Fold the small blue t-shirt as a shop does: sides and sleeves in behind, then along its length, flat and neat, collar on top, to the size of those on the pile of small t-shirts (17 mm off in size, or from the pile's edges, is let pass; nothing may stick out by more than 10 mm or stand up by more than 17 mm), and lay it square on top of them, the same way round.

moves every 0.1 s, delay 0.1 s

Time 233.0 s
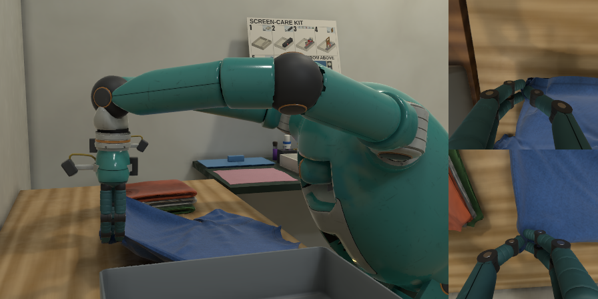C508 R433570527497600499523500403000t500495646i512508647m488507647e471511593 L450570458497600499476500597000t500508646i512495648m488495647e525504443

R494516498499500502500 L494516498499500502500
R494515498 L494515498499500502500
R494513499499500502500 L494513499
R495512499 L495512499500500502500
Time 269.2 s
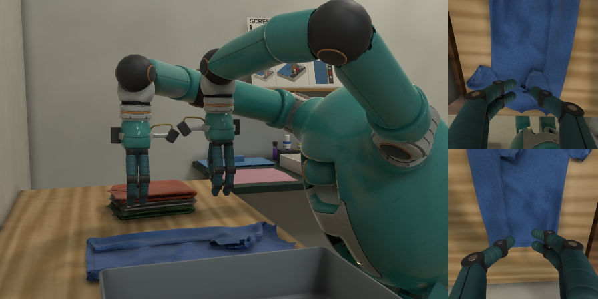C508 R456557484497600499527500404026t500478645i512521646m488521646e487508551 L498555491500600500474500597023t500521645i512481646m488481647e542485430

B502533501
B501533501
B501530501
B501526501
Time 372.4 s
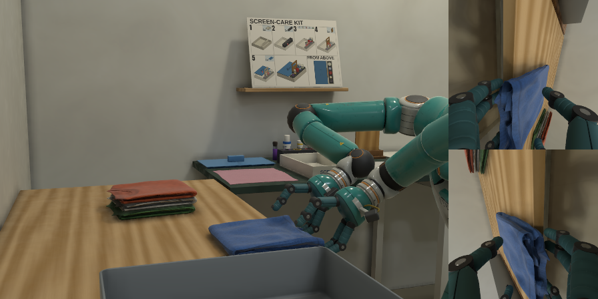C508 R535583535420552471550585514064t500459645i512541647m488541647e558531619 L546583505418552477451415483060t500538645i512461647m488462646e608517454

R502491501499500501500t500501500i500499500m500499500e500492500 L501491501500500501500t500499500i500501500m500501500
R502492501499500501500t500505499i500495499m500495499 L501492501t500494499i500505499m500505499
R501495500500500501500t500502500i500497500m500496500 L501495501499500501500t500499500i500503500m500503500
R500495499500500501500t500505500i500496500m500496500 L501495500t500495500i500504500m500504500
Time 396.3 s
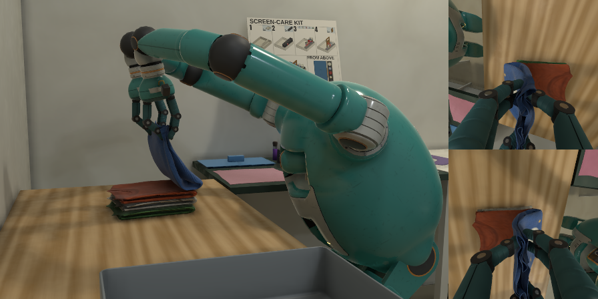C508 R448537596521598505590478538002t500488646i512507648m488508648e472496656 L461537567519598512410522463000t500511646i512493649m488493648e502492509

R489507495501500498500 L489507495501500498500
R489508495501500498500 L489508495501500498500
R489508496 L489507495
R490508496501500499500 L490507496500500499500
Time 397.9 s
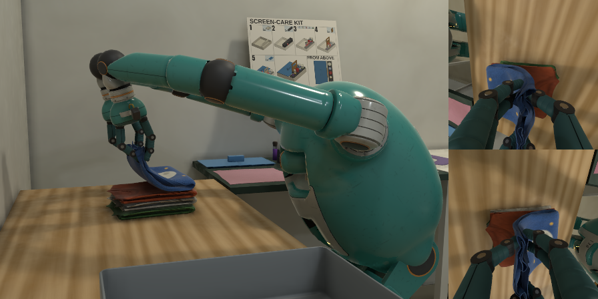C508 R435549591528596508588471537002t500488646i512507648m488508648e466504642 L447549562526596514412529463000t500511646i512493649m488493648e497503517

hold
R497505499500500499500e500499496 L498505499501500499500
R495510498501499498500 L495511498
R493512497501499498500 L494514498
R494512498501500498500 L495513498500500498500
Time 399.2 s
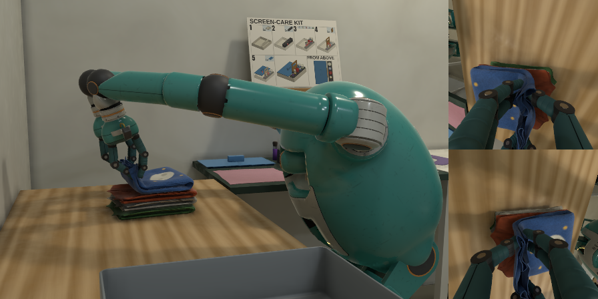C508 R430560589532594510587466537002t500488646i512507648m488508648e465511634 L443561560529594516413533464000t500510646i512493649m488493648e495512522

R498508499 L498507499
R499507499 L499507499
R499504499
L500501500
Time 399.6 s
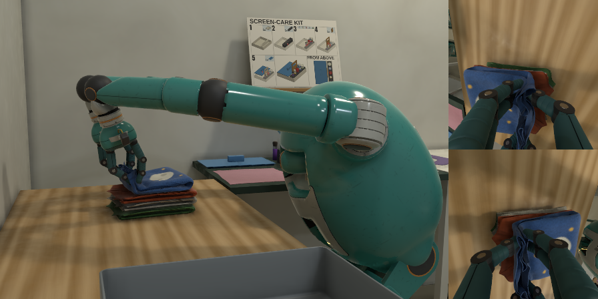C508 R429563588532594510587466537002t500488646i512507648m488508648e464512634 L442564560530594516413534464000t500510646i512493649m488493648e494513523

R500500500500500499500
hold
hold
hold
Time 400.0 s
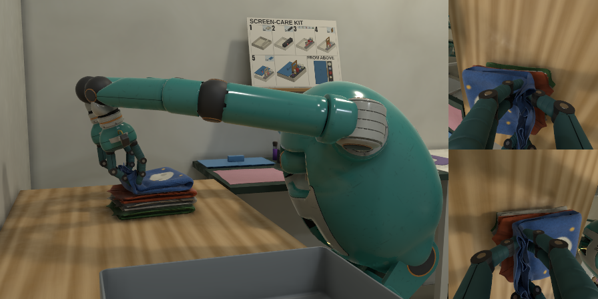C508 R429564588533594510586466537002t500488646i512507648m488508648e464512633 L442564560530594516413534464000t500510646i512493649m488493648e494513523

L500500500
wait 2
Rt500518492i500483492 Lt500483492m500514493
Rt500510495i500492495m500492495 Lt500491495i500509494m500506495
Rt500494499i500508498m500508498 Lt500506499i500492498m500491499
Rt500484500i500519498m500518499 Lt500517500i500481498m500481499
Rt500482501i500520499m500519500 Lt500519501i500479499m500480500
Rt500487500 Lm500486500
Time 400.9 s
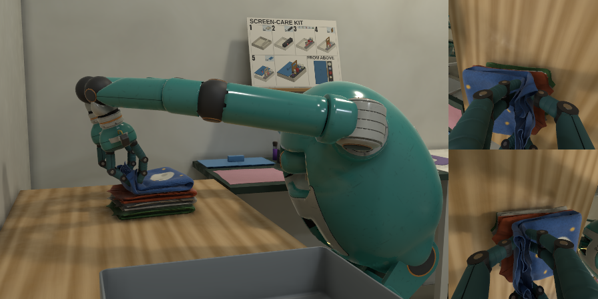C508 R429564588533594510586466537023t500479645i512518647m488519647e464512633 L442564560530594516413534464022t500521645i512482647m488481647e494514523

Rt500495500i500506500m500506500 Lt500505500i500494500m500494500
Rm500501500
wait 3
R500500500500500501500 L499500500
R499500500499500502500 L499500500500500501500
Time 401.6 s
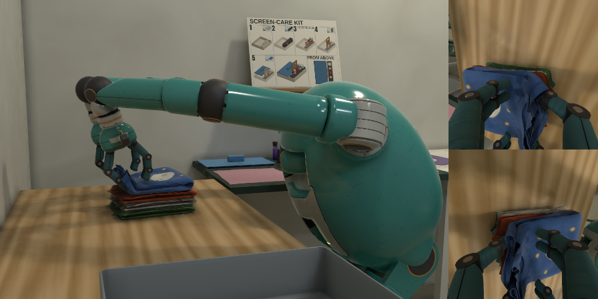C508 R429564588533594510586466537041t500470646i512528647m488528647e464512633 L442564560530594516413534464040t500529646i512472647m488472647e494514523

R498500500499500503500 L498500499499500502500
R497501499499500502500 L497500498499500503500
R497501498499500502500 L497501498
R496501498499500502500 L496501498499500502500
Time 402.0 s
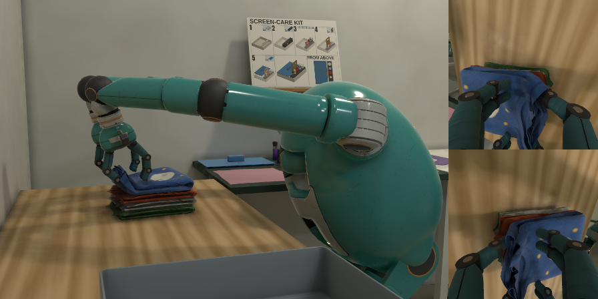C508 R428564588530595509588469537041t500470646i512528647m488528647e464512634 L441564559527595515412531464040t500529646i512472647m488472647e494513522

R496500498498500504500 L496501499498500504500
R495500498498500505500 L495500498498500505500
R495500498498500505500 L494500497498500505500
R494501497498500505500 L493501497498500505500
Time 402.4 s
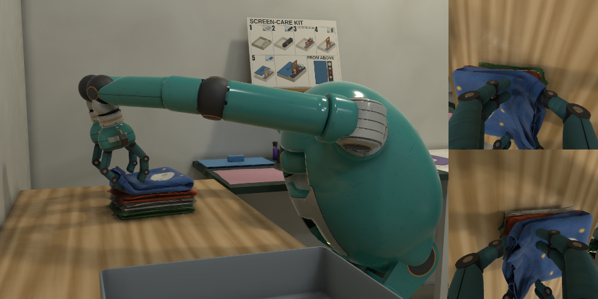C508 R426564587524597507589475538041t500470646i512528647m488528647e464512636 L439565558522597513410525463040t500529646i512472647m488472647e495512521

R493502497498500505500e501497503 L493501497498500505500
R492502497498500505500e501496502 L493501497498500505500
R492501497497500505500 L492501497498500505500
R493501497498501505500 L493502497498500505500
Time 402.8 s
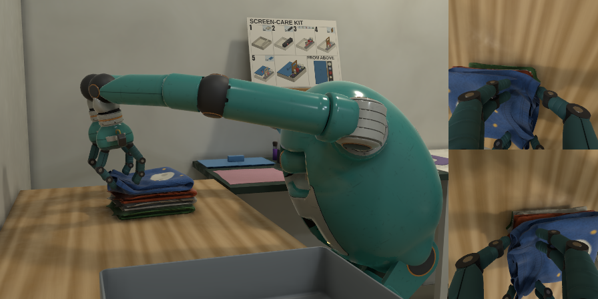C508 R423565586517598504591483538041t500470646i512528647m488528647e465511637 L436565557515598510409517463040t500529646i512472647m488472647e495510519

R496501498 L496501499
R499500499499500501500
hold
hold
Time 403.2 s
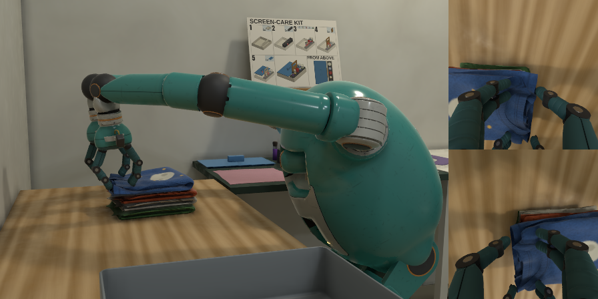C508 R421565585514599502591487538041t500470646i512528647m488528647e465511638 L434565556511599508408514462040t500529646i512472647m488472647e495510519

R497500499500500502500t500496500i500504500m500504500 L497500499499500502500t500504500i500496500m500496500
R495499498499500504500i500505500m500505500 L494499497498500504500t500505500i500495500m500495500
R496498498498500505500t500496500 L494498497498500505500
R497497499497500506500 L497498499498500506500
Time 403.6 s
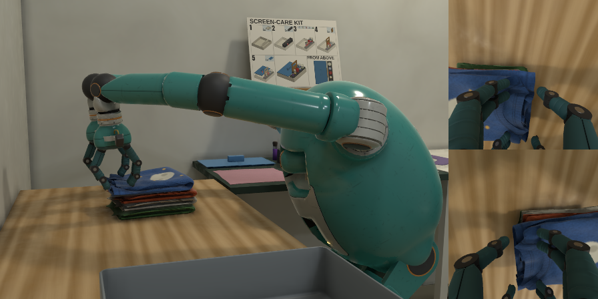C508 R420565584510600501592491539047t500467646i512532647m488531647e465510639 L433565556507600507408509462047t500533646i512468647m488468647e495509518

R499498499496500508500 L499497500497499509500
R501498500495501511500 L501497501495499511500
R504497502495501512500 L503497501495500512500
R505497503495500512500 L504497502495500512500
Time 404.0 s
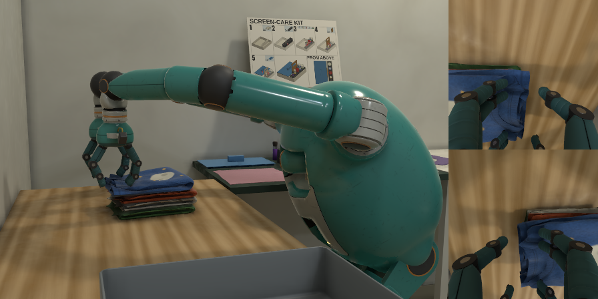C508 R419564584496600495592505538050t500466646i512533647m488533647e466508649 L432564556494600501408495461050t500534646i512467647m488467647e497504511

R505498502495500512500e507493525 L505498502495500512500
R505499502495500512500 L505499502495500512500e507483492
R504499502495500511500 L505499502496500511500
R504500502496500509500 L505500503496500509500
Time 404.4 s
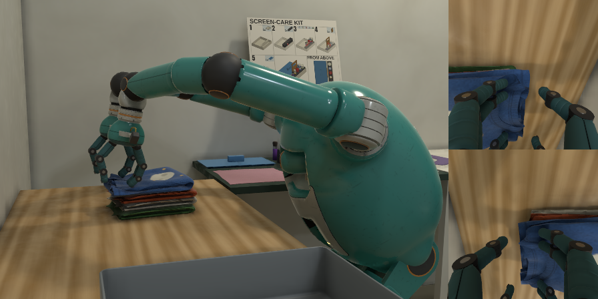C508 R421563585478597488590525537050t500466646i512533647m488533647e469506659 L434563556476597494411475462050t500534646i512467647m488467647e500497507

R505503502496500508500 L506503502496500508500
R505503502496500508500 L505502502497500509500
R504503502496500508500 L505502502497499509500
R503503501497500508500 L504503502497500508500
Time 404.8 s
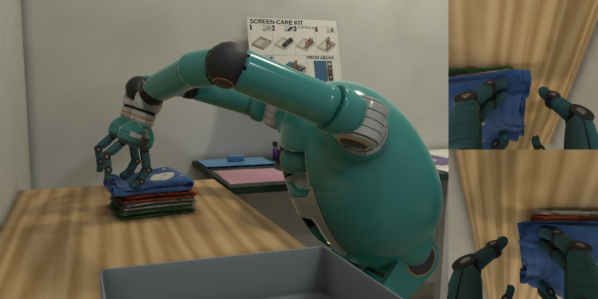C508 R422564586466593482586538535050t500466646i512533647m488533647e471506665 L436564557463592489415462464050t500534646i512467647m488467647e502493506

R502504501498500505500 L502505501
R501506500 L501506501499500501500
R500507500 L500507500
R500506500m500501500 L500506500
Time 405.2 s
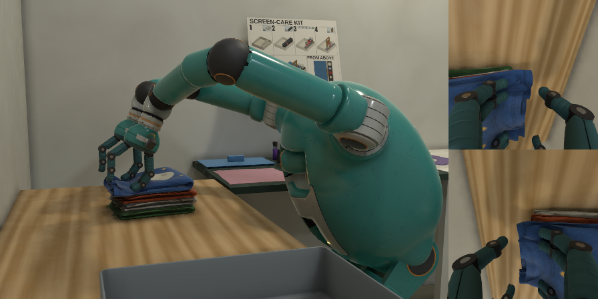C508 R423565586461590480583544534049t500466646i512532646m488532647e472507667 L437566557458590486417456465049t500534646i512468646m488468646e502493506

R499505500 L499505500
Rm500503500 L498505499m500497500
R498504499i500503501 L497505499i500496501
R497504499i500504501m500504501 L496504498m500496501
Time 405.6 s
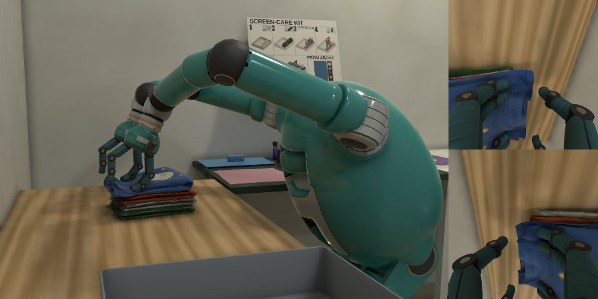C508 R423566586461590480583544534048t500466646i512531646m488531646e472508667 L437566557458590486417456465047t500534646i512469646m488469646e502494506

R495504498m500505501 L495504498i500495501m500496501
R495504498i500504501 L494505497m500496501
R494504498i500504501 L493505497m500496501
R494505498m500503501 L492505496i500497501
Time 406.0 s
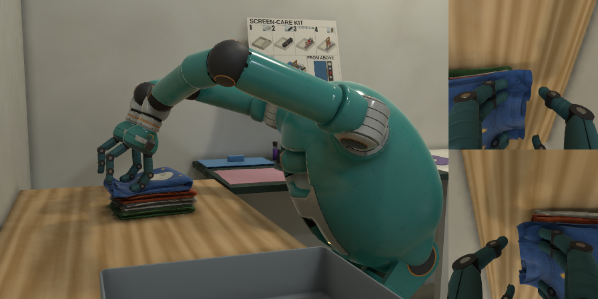C508 R422565586461590480583543534050t500466646i512533646m488533646e471508666 L436566557459590487417457465050t500534646i512467646m488467646e502494506

R495505498
hold
Ri500501501m500501501 L496506498i500499501m500499501
Lm500500501
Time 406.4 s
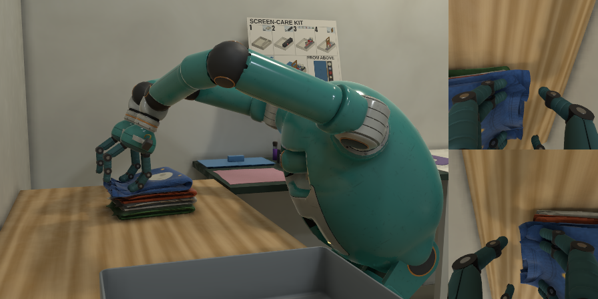C508 R422565585461590480583543534051t500466646i512534646m488535647e471508666 L434566557459590487417457465052t500534646i512465646m488465647e501494506

Ri500500501m500500501 Li500500501
hold
Rm500500501 Li500500501m500500501
R498503500i500500501 L498503498m500501501
R499501500 L500501499i500501501
R499500500i500500501m500499500 L500500499
R499500500 L500499500
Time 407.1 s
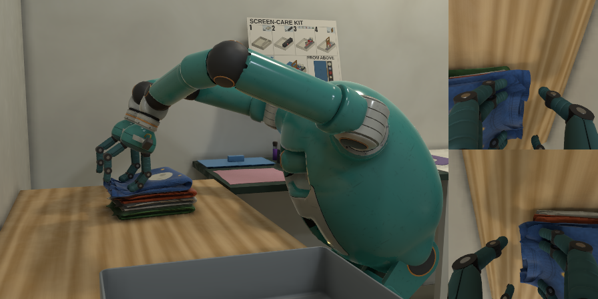C508 R422565585462590480583543534051t500466646i512534647m488534647e471507666 L435565557459590486417457465050t500534646i512467647m488467647e502494506

R499500500
Lm500500499
Ri500499500 L498501499
R498501499 Lm500500499
L498501499
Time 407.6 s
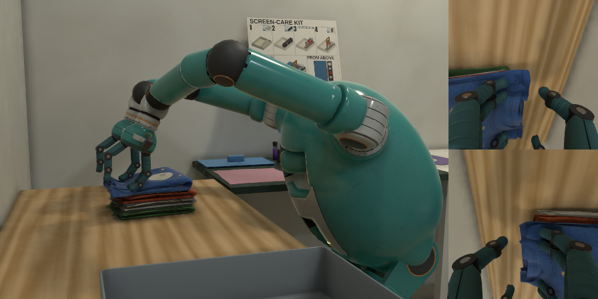C508 R422565585461590480583543534050t500466646i512533647m488533647e471507666 L435565556458590486417456465050t500534646i512467647m488467647e502494506

R497501499 L497501499
R497501499 L496501498i500501500
R496501498m500500499 L496501498
R496501498i500500499 L495500498
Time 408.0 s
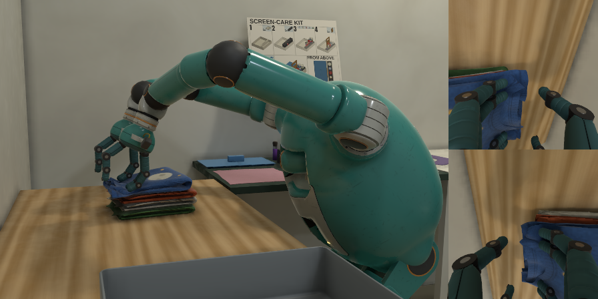C508 R421565585461590480583543534050t500466646i512533647m488533647e471508665 L433565556458590486417456465050t500534646i512467647m488467646e502494506

R495501498 L495500498i500500499
hold
hold
hold
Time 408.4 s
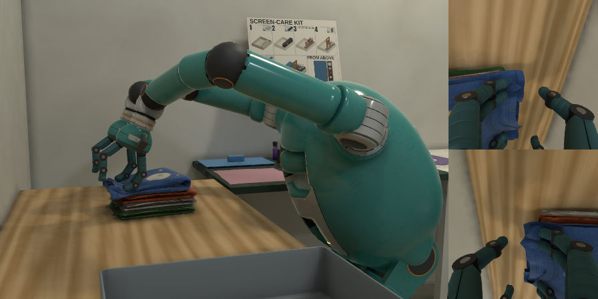C508 R419565584461590480583543534050t500466646i512533646m488533646e471508665 L432565555458590486417456465050t500534646i512467646m488467646e501495507

hold
Rm500500501 L500496500
L501492501
Rm500499501 L504493502
L506497503
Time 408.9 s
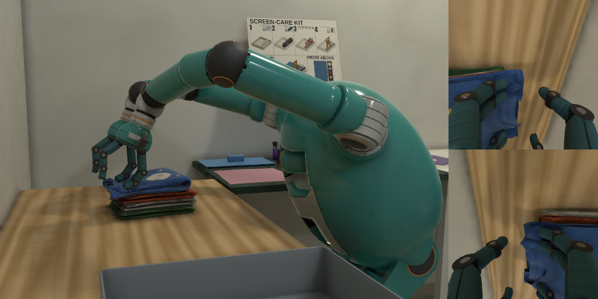C508 R419565584461590480583543534050t500466646i512533646m488533647e471508665 L432563556458590486417456465050t500534646i512467646m488467646e502493506

Ri500499501m500499500 L507499503
L508500503
L506503502
L504506502
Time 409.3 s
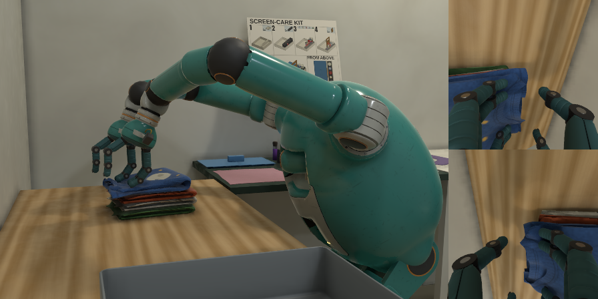C508 R419565584461590480583543534050t500466646i512533647m488533647e471508665 L436562557458590486417456465050t500534646i512467646m488467646e502492506

L502508501
L501507501
hold
L500502500
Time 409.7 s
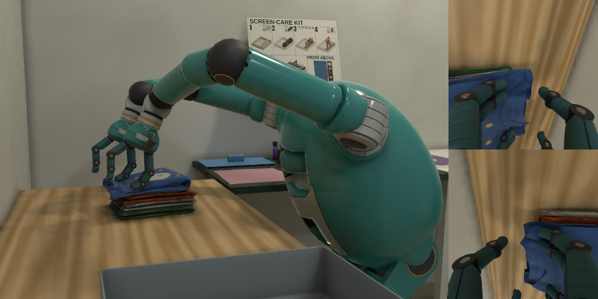C508 R419565584461590480583543534050t500466646i512533647m488533647e471508665 L437565557458590486417456465050t500534646i512468646m488467646e502493506

Ri500500499m500500499 Li500499501
L499501499
R499500499m500501500 L498501499
Rm500501500 L498501499m500499501
L497501499
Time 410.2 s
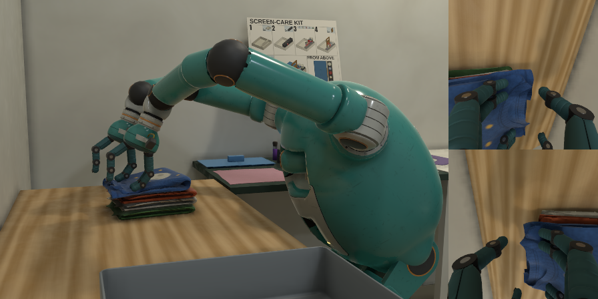C508 R419565584461590480583543534050t500466646i512533646m488533646e471508664 L436565557458590486417456465050t500534646i512467647m488467646e502494506

R499501500 L496501499i500499500
R498501500 L496501499
Ri500500501 L496501498i500499500
R499501499 L494501497
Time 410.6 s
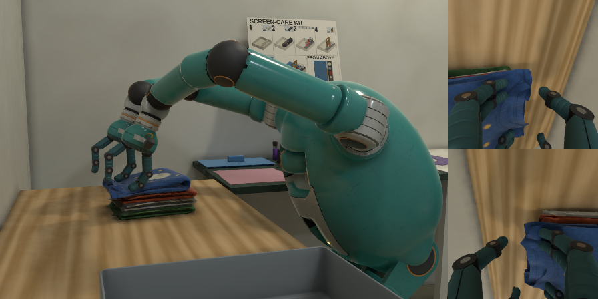C508 R419565584461590480583544534050t500466646i512533646m488533646e471508664 L435565557459590486417456465050t500534646i512467647m488466647e502494506

R499501499m500500501 L494501497m500501500
L496501498
hold
Li500501500
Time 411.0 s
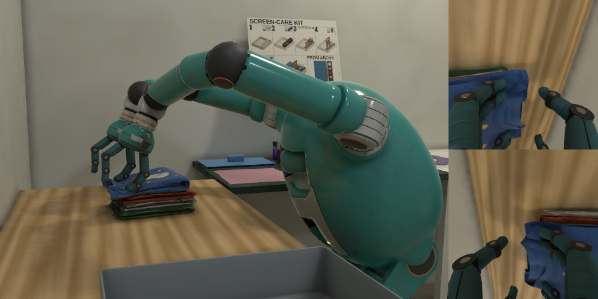C508 R419565584461590480583543534050t500466646i512533647m488533647e470508664 L433565556459590486417456465050t500534646i512466647m488467646e501495506

hold
Lm500501499
hold
Rm500499500 Li500501500
L498501500
Ri500500499 L497501499
Rm500500499 L497501499i500502500
L496501499m500500501
L496501499e500499502
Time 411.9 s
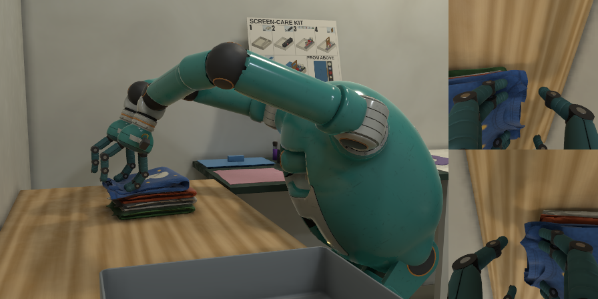C508 R419565584461590480583543534050t500466646i512533646m488533646e470508664 L433565556459590486417456465050t500534646i512467647m488467646e501495506

L497501499e501498501
L498501499
R499500500i500500501 L497501498
L497501498
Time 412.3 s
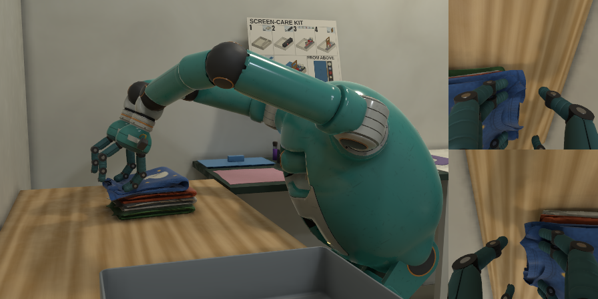C508 R419565584461590480583543534050t500466646i512533646m488533646e470508664 L432565555459590486417456465050t500534646i512467646m488467647e501495507

Rm500500501 L497501499
hold
Ri500499500
Li500500501
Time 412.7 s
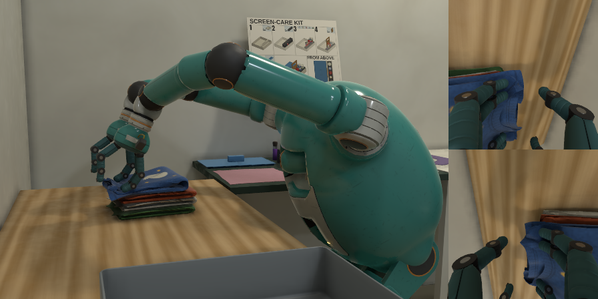C508 R418565584461590480583543534050t500466646i512533647m488533647e470508664 L431565555459590486417456465049t500534646i512468647m488467647e501495507

Li500499500
L499500499
R500497500 L500497500m500500499
R500493500 L500493500
R499490500 L500490500
R499490500499500501500t500504500i500495500m500495500e502493500 L500489500500500501500t500496500i500504500m500504500
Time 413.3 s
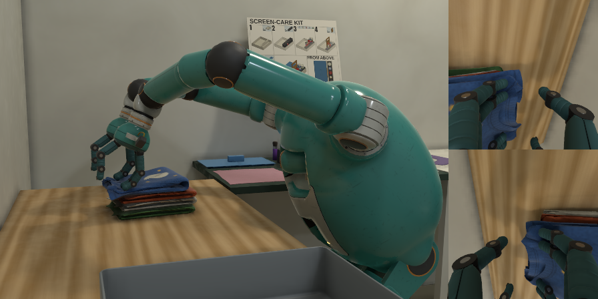C508 R418562584461590480583544534050t500466646i512533647m488533647e471507664 L431563555458590486417456465050t500534646i512467647m488467646e502494507

R500489500497500504500t500505500 L500488500499500505500t500495500i500510500m500510500
R500489500495500508500t500505500i500495500m500494500 L501488500498500509500t500495500i500505500m500505501
R498488500495500509500t500505500i500495500m500494500 L500488500497500510500t500495500i500505500m500504500
R497489500495500509500t500505500i500495500m500495500 L500489498497500510500t500495500i500503500m500503500
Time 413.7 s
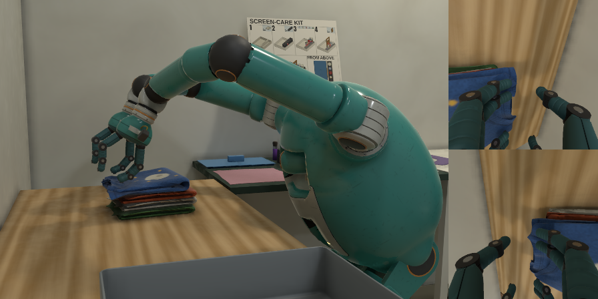C508 R418557584453585475579553532038t500471646i512527647m488526647e473505668 L431558555449585484422447466038t500528646i512474647m488474647e504490506

R496490500494500510500t500502499i500498499m500498499 L499489497497500511500t500498500i500502500m500502500
R497491500494500510500t500507498i500494498m500494498 L499489498497501511500t500493498i500506499m500507499
R498491500495500510500t500503499i500498499m500497499 L499491500497500510500t500497500i500502500m500502500
R498491499495500510500t500507498i500495499m500494499 L499492500497500510500t500492498i500506499m500505499
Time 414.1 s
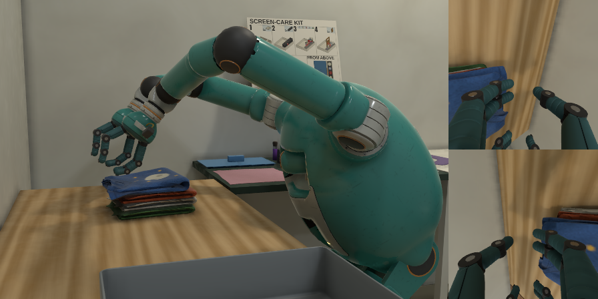C508 R416553584441575469570566527027t500477644i512522645m488521646e475506672 L430553554437575481432434469027t500522645i512479646m488479646e506486505

R498492499495500510500t500510497i500492498m500492498 L499493500496500510500t500502501i500499501m500498501e503492506
R498493499495500510500t500498501i500502501m500503501 L498493499496499510500e503492507
R498493500496501510500i500504502 L498493500496499510500
R499494499496501509500t500493503 L498495499496500509500i500498500m500499500
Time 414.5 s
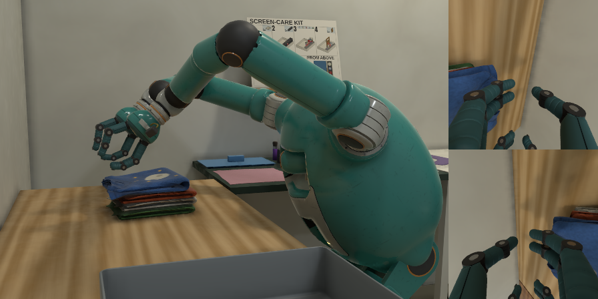C508 R415549583431563465559577522024t500479644i512521646m488520646e476507675 L429550553426563476443423473029t500524645i512478647m488477647e507484508

R499497499497500506500 L499496499497500506500
hold
hold
hold
